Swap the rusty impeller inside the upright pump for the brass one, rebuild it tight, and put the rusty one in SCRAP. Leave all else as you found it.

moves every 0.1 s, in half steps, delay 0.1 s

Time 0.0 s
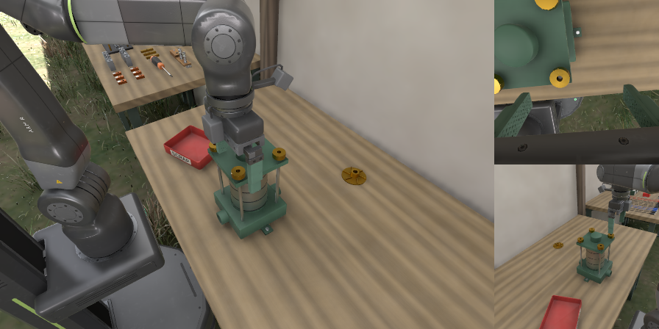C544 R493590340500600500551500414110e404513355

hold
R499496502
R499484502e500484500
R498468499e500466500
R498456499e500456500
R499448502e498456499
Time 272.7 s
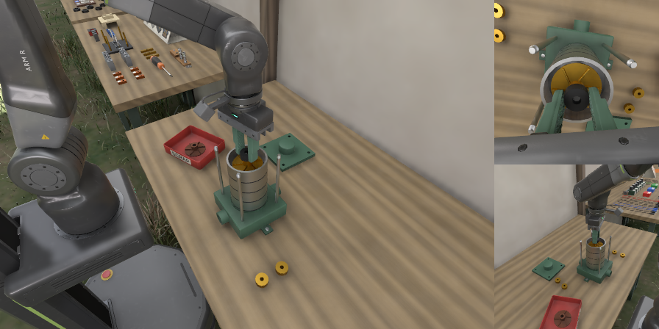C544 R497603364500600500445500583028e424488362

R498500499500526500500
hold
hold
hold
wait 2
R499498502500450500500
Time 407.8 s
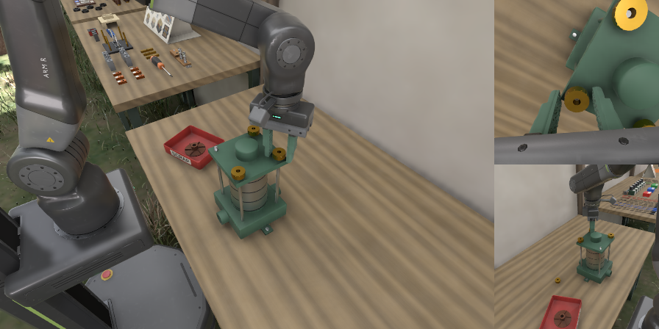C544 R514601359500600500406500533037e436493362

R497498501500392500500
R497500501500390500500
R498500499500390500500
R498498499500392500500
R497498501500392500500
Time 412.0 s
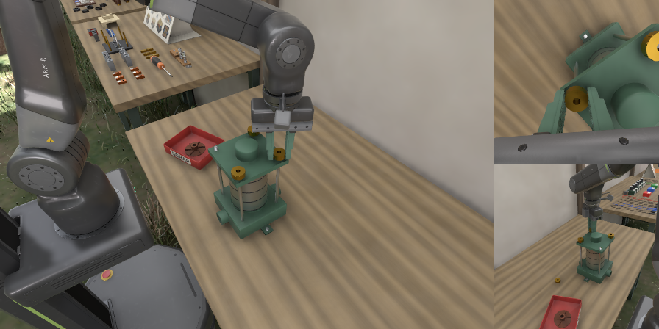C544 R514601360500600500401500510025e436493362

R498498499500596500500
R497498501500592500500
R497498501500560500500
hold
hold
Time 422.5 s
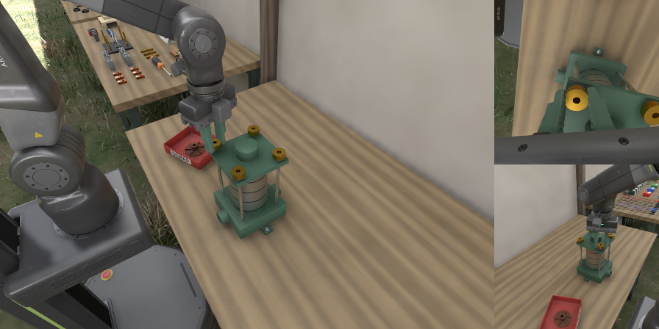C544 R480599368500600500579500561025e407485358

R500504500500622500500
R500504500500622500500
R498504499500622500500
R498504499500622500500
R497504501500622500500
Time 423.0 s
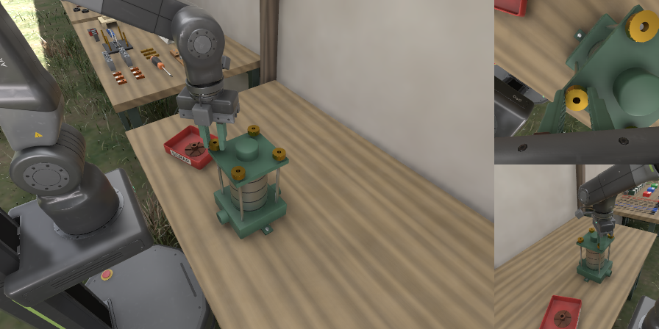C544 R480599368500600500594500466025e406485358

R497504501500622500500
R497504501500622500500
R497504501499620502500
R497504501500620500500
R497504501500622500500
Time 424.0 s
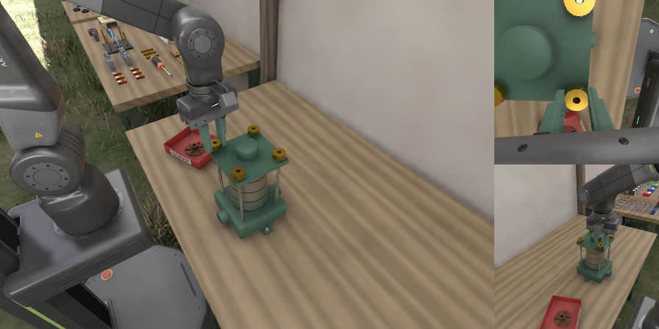C544 R480600368500600500410500457025e406485358

R497504501500622500500
R497504501502622501500
R499504502500622500500
R499504502500622500500
R499504502500614500512
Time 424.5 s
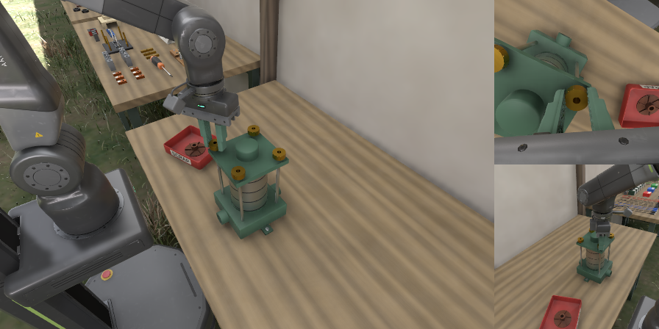C544 R480600368500600500415500553025e407485359

R499504502500572500500
R499504502500528500500
hold
hold
hold
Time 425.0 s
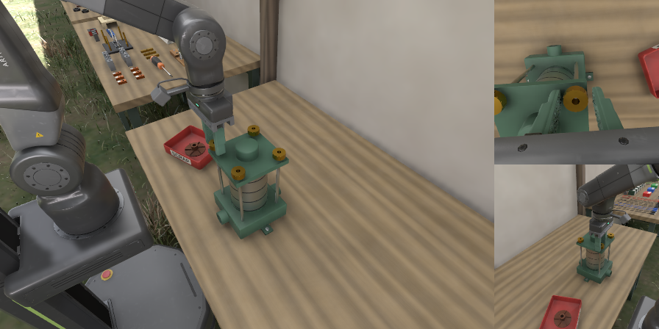C544 R480600368500600500446500584037e407486359

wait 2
R498500499501450498500
R498500499501400498500
R498498499500382500500
R500500500499380502500
R500500500500380500500
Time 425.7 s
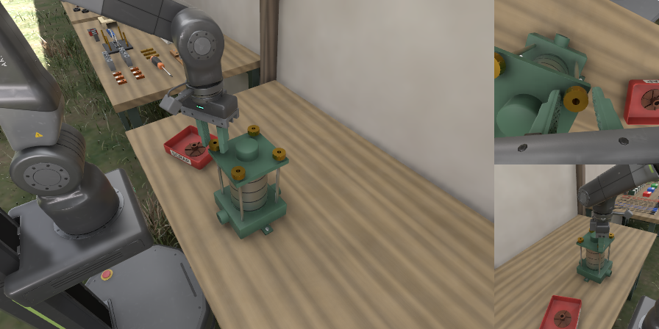C544 R480600368500600500405500530037e407485359

R500500500500380500500
R498498499500380500500
R499500502500380500500
R499500502500380500500
R498500499500380500500
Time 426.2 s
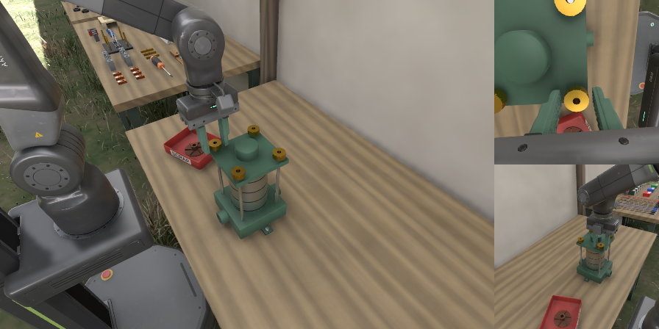C544 R480600368500600500424500436037e407485359

R498498499500380500500
R500498500500380500500
R500500500500380500500
R500500500500380500500
R500500500498380499500
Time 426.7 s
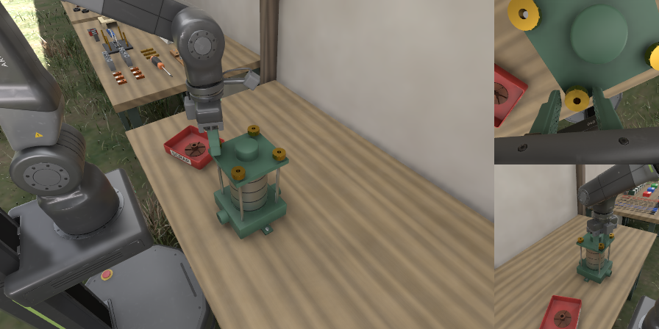C544 R480600368500600501535500406037e407485359

R500500500498378499500
R497500501500378500500
R497498501500380500500
R500498500500380500500
R500500500500380500500
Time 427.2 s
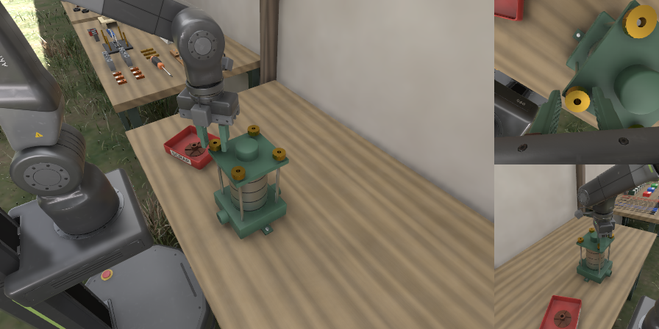C544 R480600368500600500600500492037e407485359

R500500500500380500500
R500498500500380500500
R500498500500380500500
R498500499500380500500
R498500499500380500500
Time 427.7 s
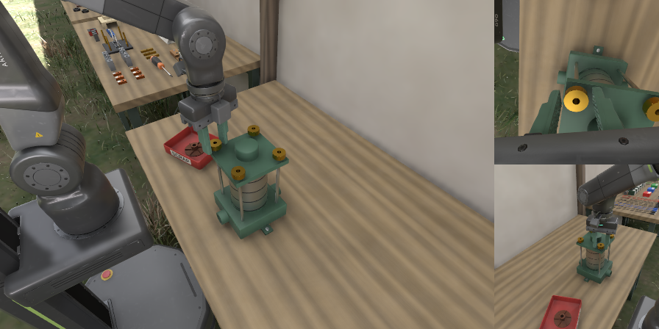C544 R480600368500600500551500586037e407485359

R500500500501388498463
R499500502501430498500
R497498501500474500500
hold
hold
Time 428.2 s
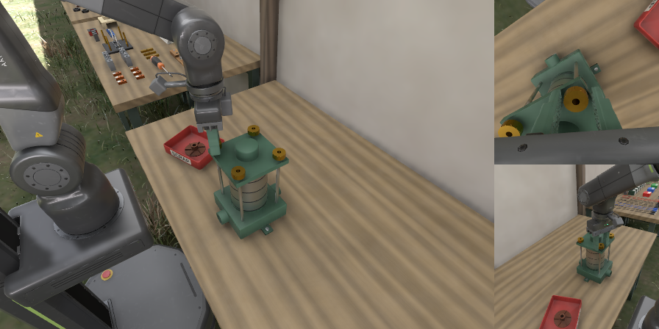C544 R480600368500600500488500599027e407485358

hold
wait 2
R500500500500550500500
R500500500500600500500
R500500500500620500500
R500500500500620500500
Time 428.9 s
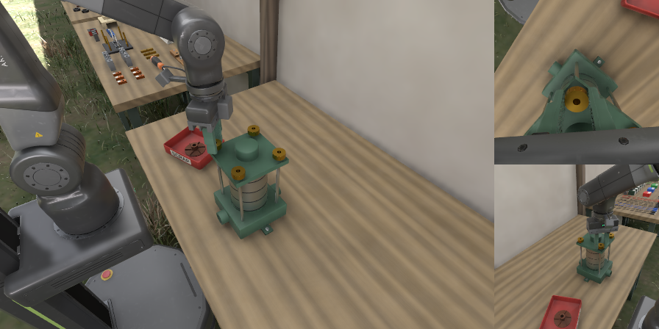C544 R480600368500600500545500589027e407485359

R500500500500620500500
R500500500500620500500
R500500500500620500500
R500500500500620500500
R498500499500620500500
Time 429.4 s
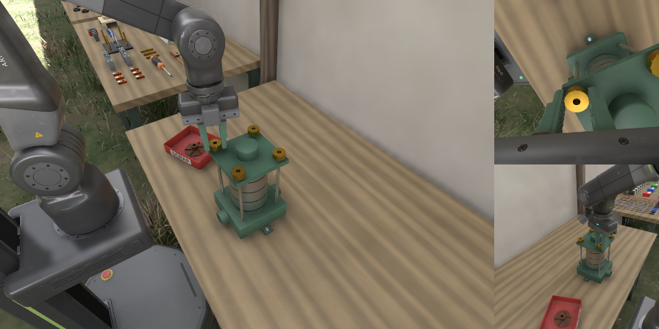C544 R480600368500600500600500510027e407485359

R498500499500620500500
R498500499500620500500
R498500499500620500500
R498500499500622500500
R497500501500622500500
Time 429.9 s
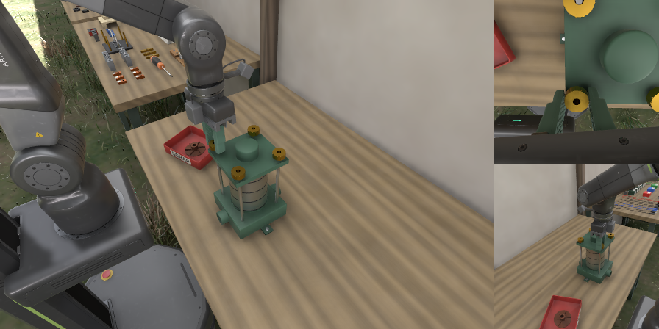C544 R480600368500600500542500409027e407485359

R497500501500620500500
R497500501500620500500
R497500501500620500500
R497500501500620500500
R497500501500620500500
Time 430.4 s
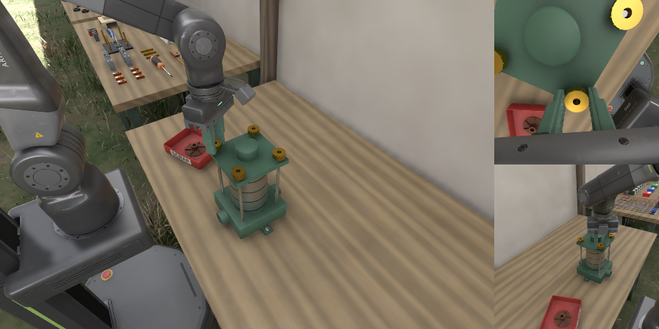C544 R480600367500600500437500423027e407485359

R497500501500620500500
R496500503500620500500
R498500504500620500500
R498500504500620500500
R499500502500622500500
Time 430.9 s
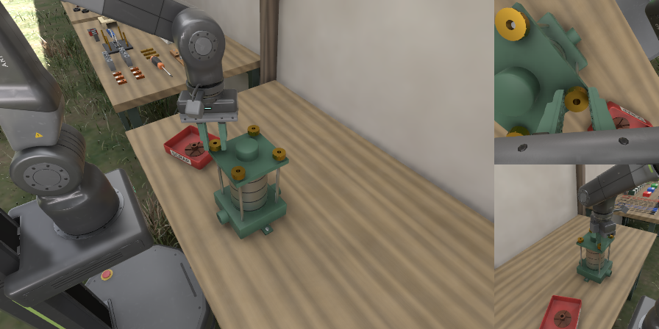C544 R480600367500600500401500512027e407485359

R499500502500622500500
R499500502500612500510
R499500502500570500500
R499500502500526500500
hold
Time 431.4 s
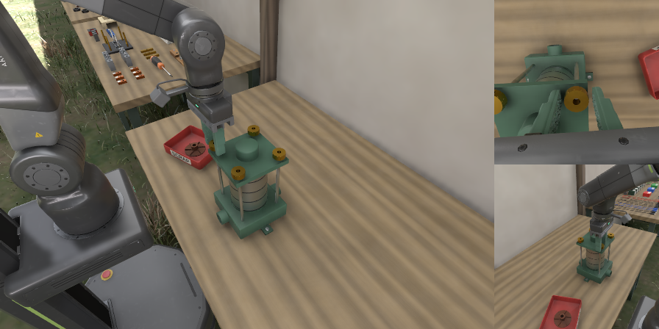C544 R480600368500600500446500584037e407485359

hold
hold
R500500500500450500500
R500500500500400500500
R500498500500380500500
R500498500500380500500
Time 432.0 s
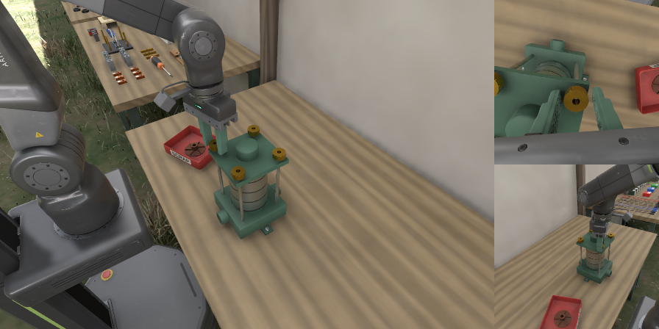C544 R480600368500600500414500551037e407485359

R500500500500380500500
R497500501500380500500
R497500501500380500500
R500498500500380500500
R500500500500380500500
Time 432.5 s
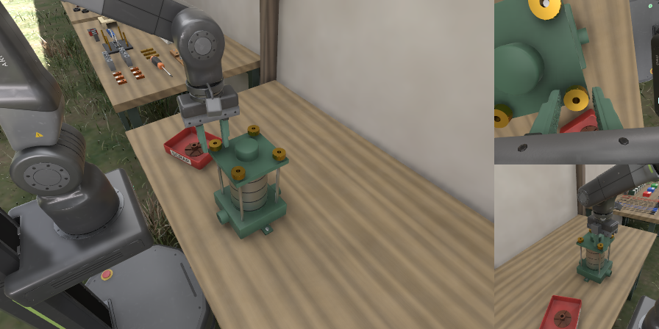C544 R480600368500600500411500454037e407485359

R500500500500380500500
R498500499500380500500
R498500499500380500500
R500500500500380500500
R500498500500380500500
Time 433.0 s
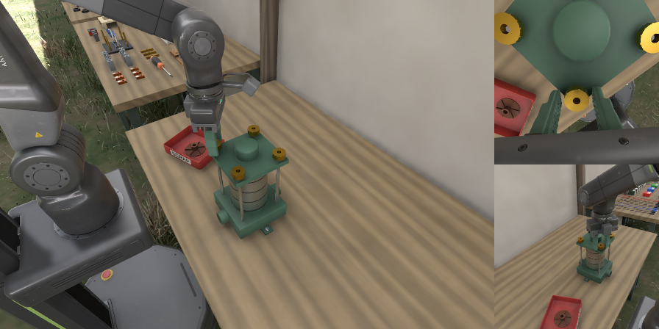C544 R480600368500600500514500401037e407485359

R500498500500380500500
R499500502498380499500
R499500502498380499500
R498500499500380500500
R498500499500380500500
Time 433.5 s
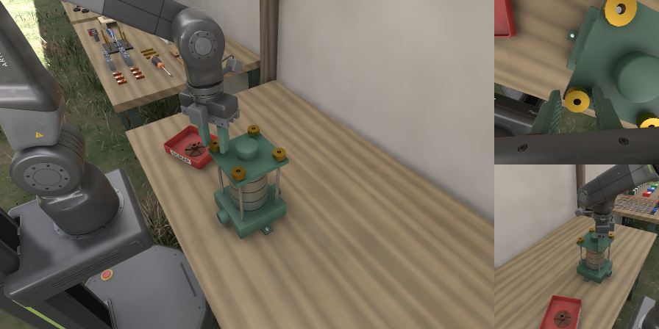C544 R480600368500600500591500459037e407485359

R500500500500380500500
R500498500500378500500
R500498500500380500500
R500500500500380500500
R499500502500380500500
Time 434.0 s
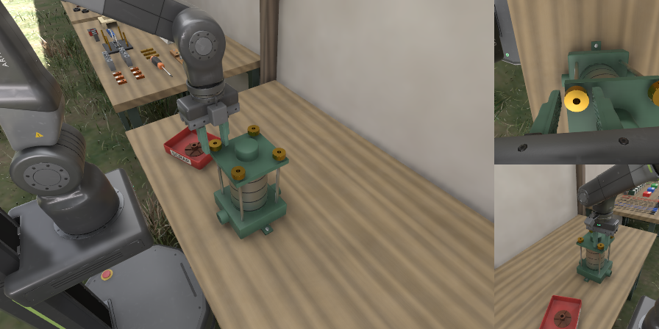C544 R480600368500600500569500572037e407485359

R498500499500380500500
R498498499500388500463
R500498500501430498500
R499500502501474498500
hold
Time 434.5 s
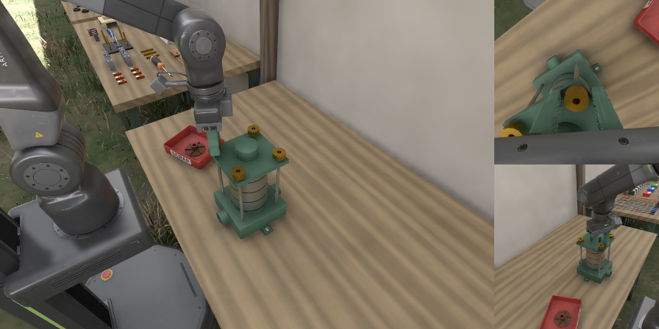C544 R480600368500600500489500599037e407485359

hold
hold
hold
hold
R499500502500550500500
R499500502500600500500
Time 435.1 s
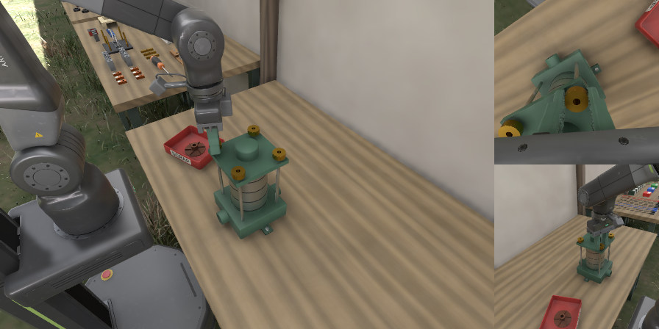C544 R480600368500600500502500600026e407485359

R500500500500620500500
R500500500500622500500
R500500500500620500500
R500500500500620500500
R500500500500620500500
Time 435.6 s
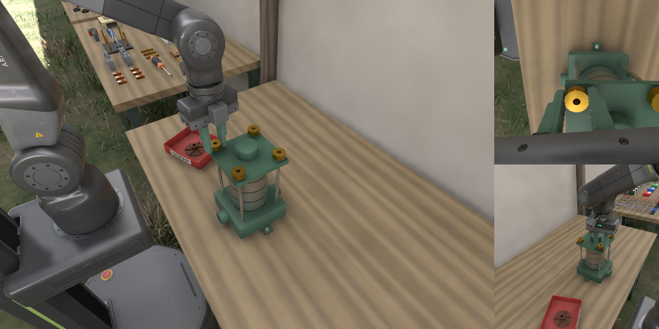C544 R480600368500600500591500542026e407485359

R500500500500620500500
R498500499500620500500
R498500499500620500500
R498500499500620500500
R499500502500620500500
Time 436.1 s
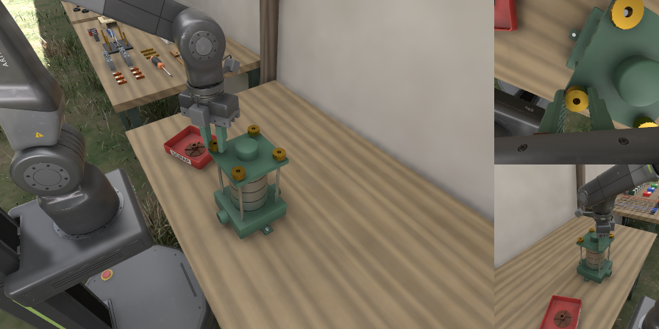C544 R480600368500600500584500446025e407485359

R497500501500620500500
R497500501500622500500
R497500501500622500500
R497500501500620500500
R497500501500620500500
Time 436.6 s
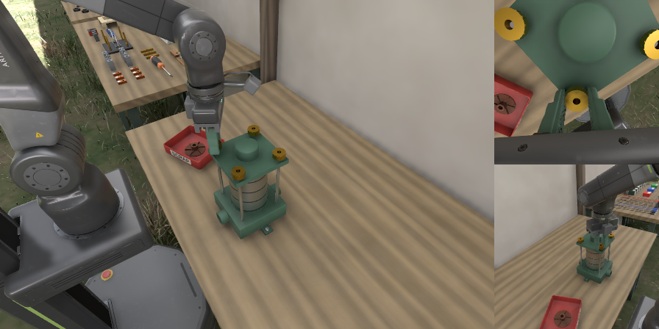C544 R480600368500600500487500401025e407485359

R497500501500620500500
R497500501500620500500
R499500502500620500500
R499500502500620500500
R499500502500620500500
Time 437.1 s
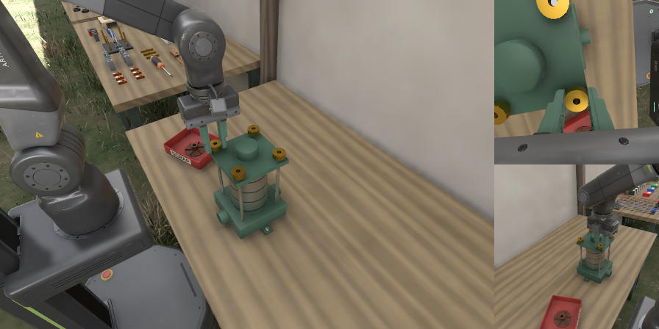C544 R480601368500600500405500468025e407485359

R499500502500620500500
R499500502500620500500
R499500502500622500500
R499500502500612500512
R499500502500570500500
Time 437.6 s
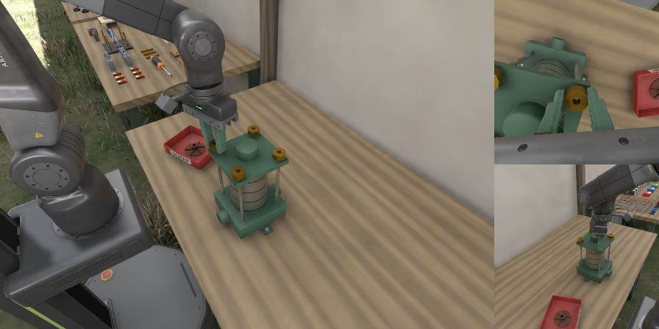C544 R480601368500600500430500571025e407485359

R499500502500526500500
hold
hold
hold
hold
hold
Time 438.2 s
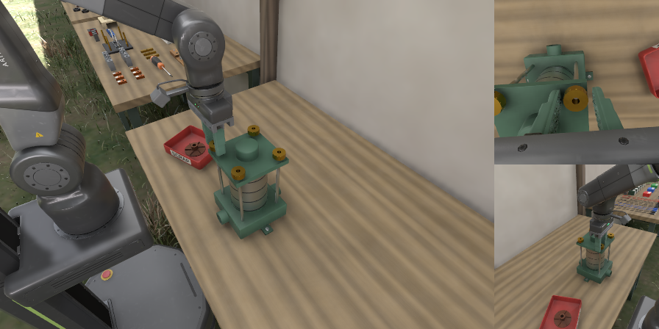C544 R480601368500600500446500584037e407485359

R498498499500450500500
R498498499500400500500
R500500500500382500500
R500500500500380500500
R500500500500380500500
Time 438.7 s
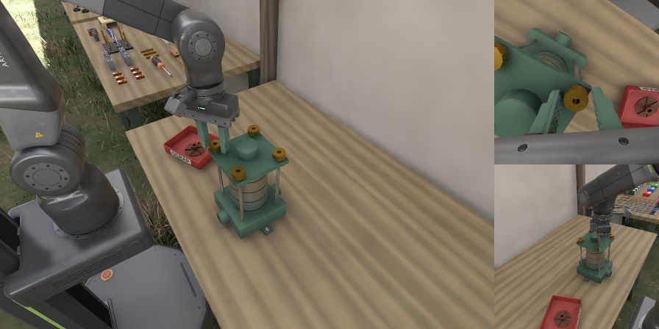C544 R480601368500600500402500519037e407485359

R498500499500380500500
R500500500500380500500
R499498502500380500500
R499498502500380500500
R498500499500380500500
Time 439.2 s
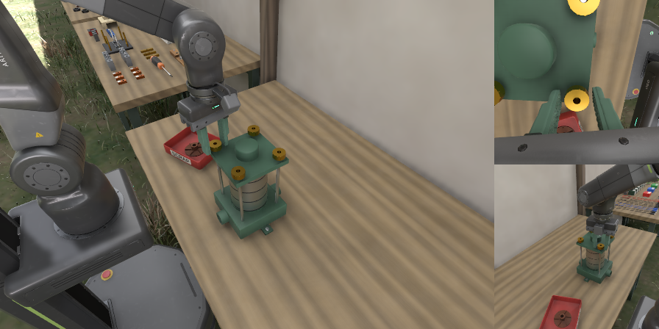C544 R480601368500600500431500427037e407485359

R498500499500380500500
R500500500500380500500
R500500500500380500500
R500500500500380500500
R500500500500380500500
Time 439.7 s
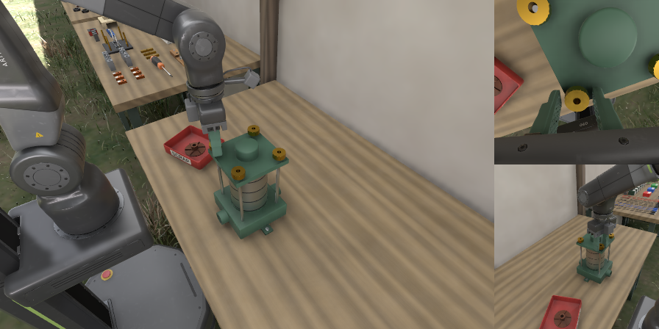C544 R480601368500600500546500411037e407485359

R500498500500380500500
R498498499500380500500
R497500501500380500500
R499500502500380500500
R500500500501380498500
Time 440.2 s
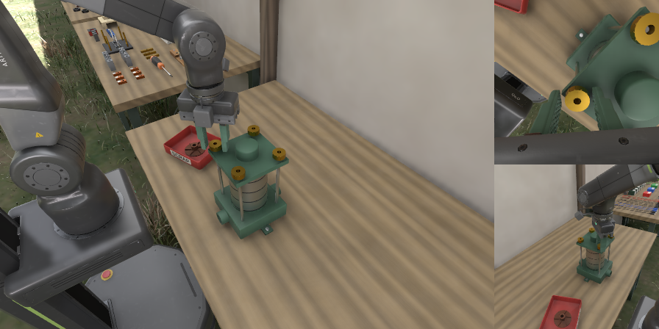C544 R480601368499600500600501491037e407485359

R500500500501380498500
R498500499500380500500
R500500500500378500500
R500498500500378500500
R500498500500380500500
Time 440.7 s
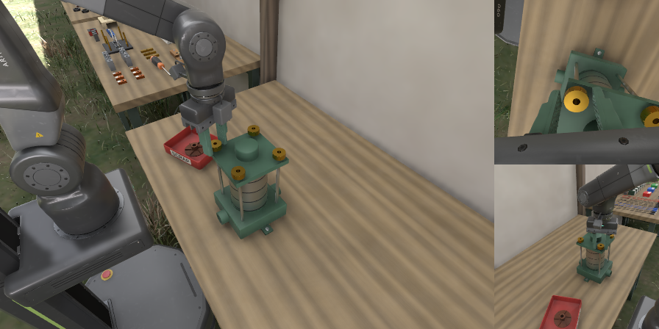C544 R480601368500600500551500586037e407485359

R497500501500388500463
R498500499500430500500
R500500500501474498500
hold
hold
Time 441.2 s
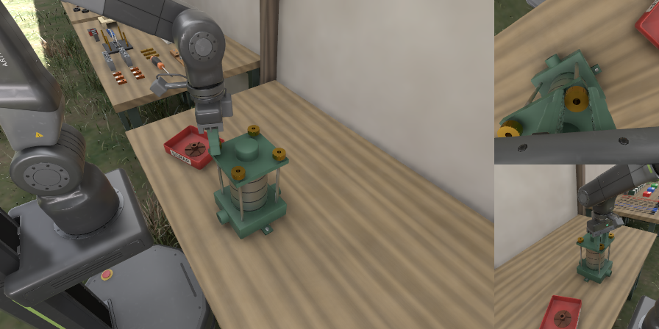C544 R480601368500600500488500599027e407485359

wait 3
R499500502500550500500
R499500502500600500500
R499500502500620500500
R500500500500620500500
R500500500500620500500
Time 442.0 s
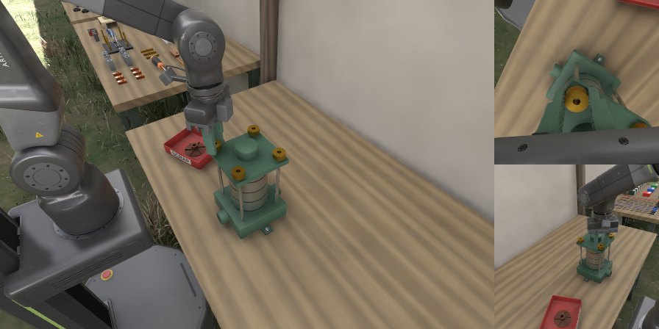C544 R480601368500600500555500584027e407485359

R500500500500620500500
R500500500500620500500
R500500500500620500500
R498500499500620500500
R498500499500622500500
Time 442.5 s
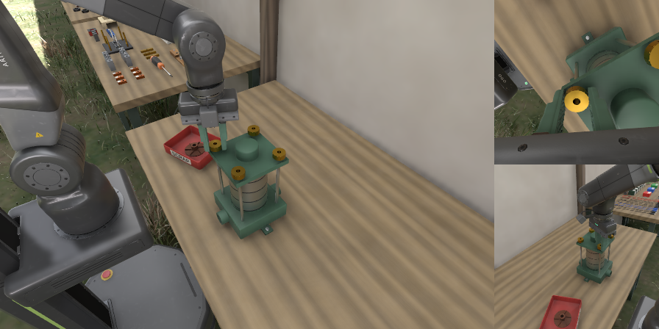C544 R480601368500600500600500499027e407485359

R497500501500622500500
R497500501500620500500
R497500501500620500500
R497500501500620500500
R497500501500620500500
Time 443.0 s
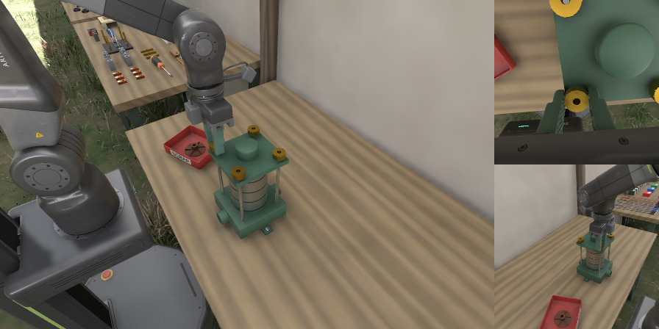C544 R480601368500600500532500405027e407485359

R497500501500620500500
R497500501500620500500
R497500501500620500500
R497500501500620500500
R497500501500620500500
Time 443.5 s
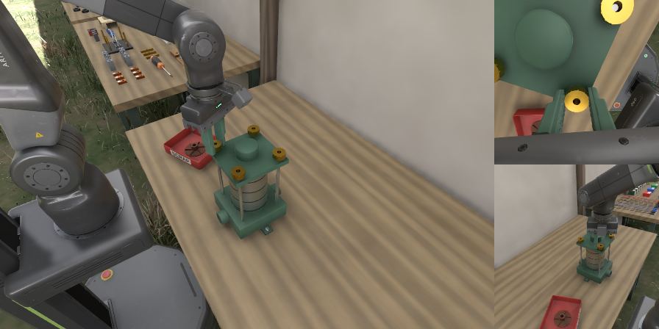C544 R480601368500600500437500422027e407485359

R497500501500622500500
R499500502500622500500
R499500502500620500500
R499500502500620500500
R499500502500620500500
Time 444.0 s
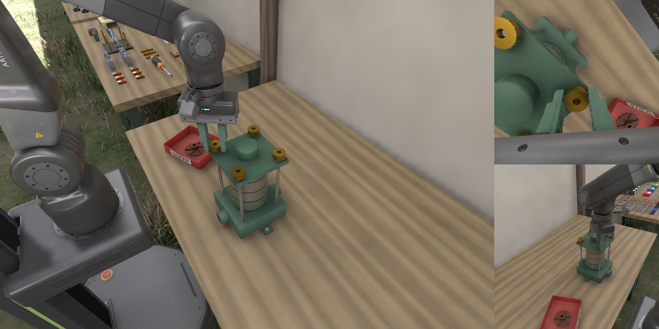C544 R480601367500600500403500523027e407485359

R499500502500612500510
R499500502500570500500
R499500502500526500500
hold
hold
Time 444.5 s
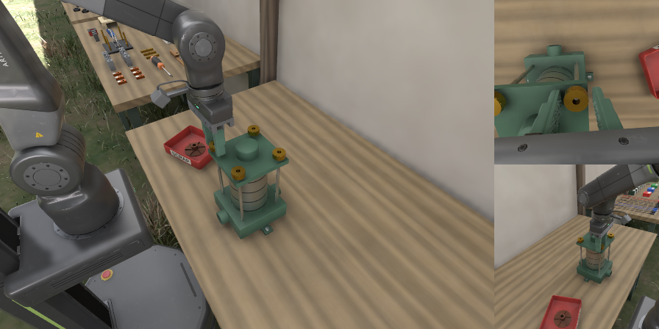C544 R480601368500600500446500584037e407486359

hold
R500500500500454500500
R500500500500410500500
R498498499500394500500
R498498499500392500500
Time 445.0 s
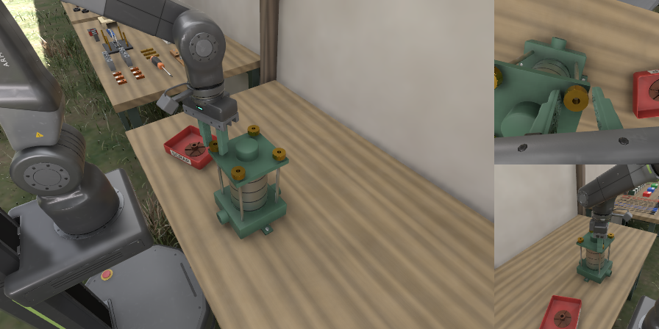C544 R480601368500600500411500546037e407485359

R500500500500390500500
R500500500500392500500
R500500500500392500500
R497500501500392500500
R497500501500392500500
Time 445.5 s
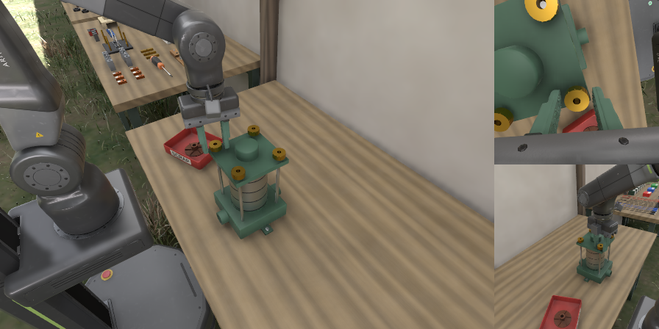C544 R480601368500600500409500458037e407485359

R500498500500392500500
R500498500500392500500
R500500500500392500500
R498500499500390500500
R498500499500390500500
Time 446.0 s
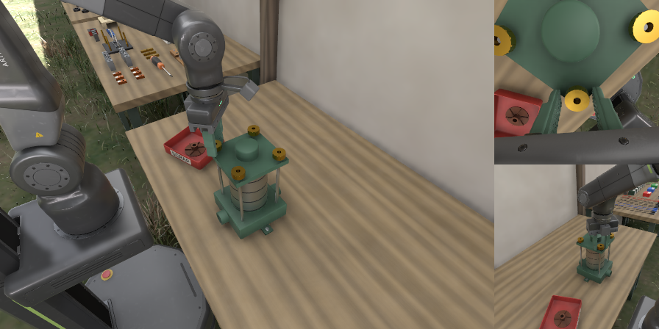C544 R480601368500600500488500401037e407485359

R500500500500392500500
R500500500500392500500
R499498502500392500500
R499498502498392499500
R500500500498392499500
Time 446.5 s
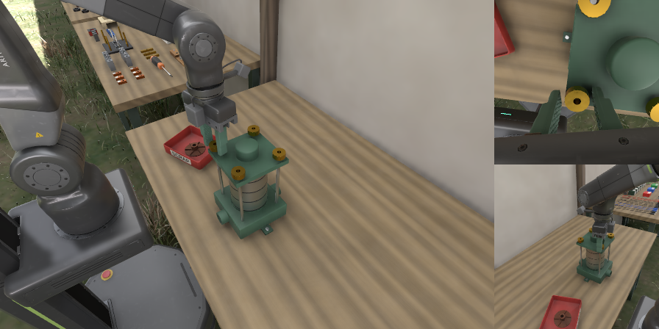C544 R480601368500600500578500437037e407486359

R498500499500398500463
R498500499500436500500
hold
R500500500500496500500
hold
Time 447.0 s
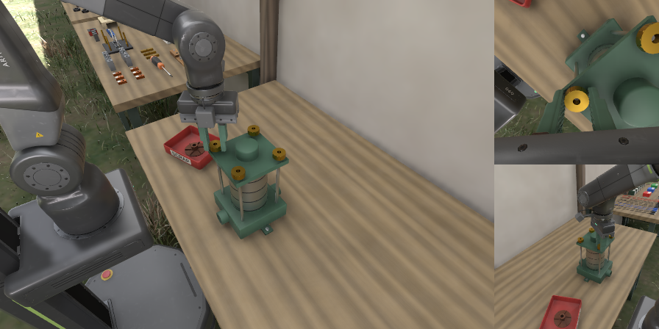C544 R480601368500600500600500491027e407485359

hold
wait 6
R499500502500546500500
R499500502500592500500
R499500502500610500500
R497500501500612500500
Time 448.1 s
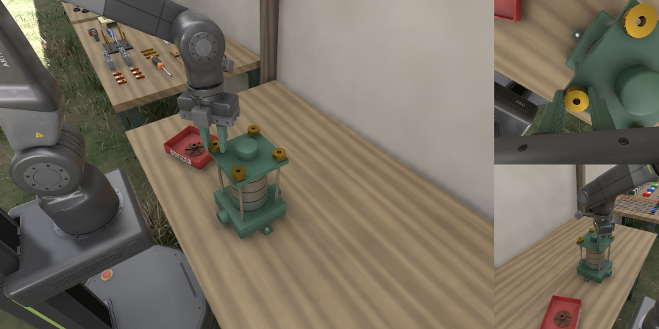C544 R480601368500600500591500459027e407486359

R497500501500612500500
R497500501500610500500
R497500501500610500500
R497500501500612500500
R497500501500612500500
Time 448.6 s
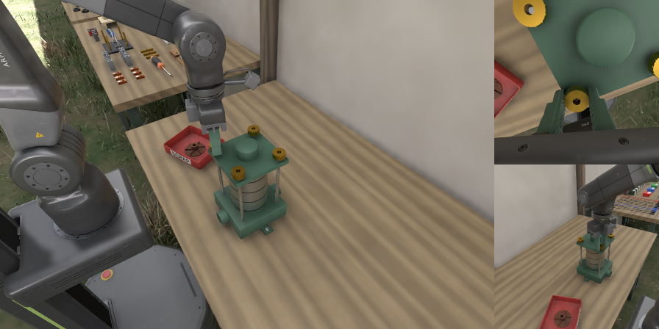C544 R480601368500600500501500400027e408486359

R497500501500612500500
R499500502500612500500
R499500502500612500500
R499500502501612498500
R499500502501604498500
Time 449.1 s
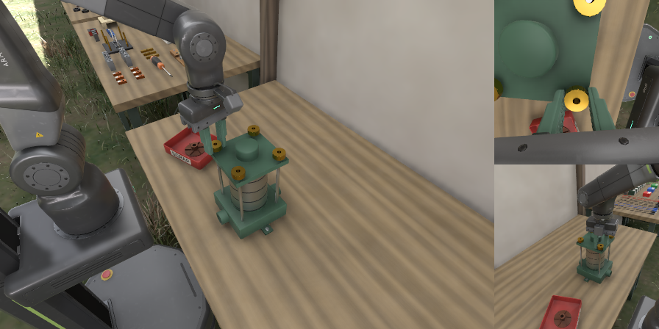C544 R480601368500600500415500448025e408486359

R500500500500566500500
R500500500500526500500
hold
hold
R498500499500542500500
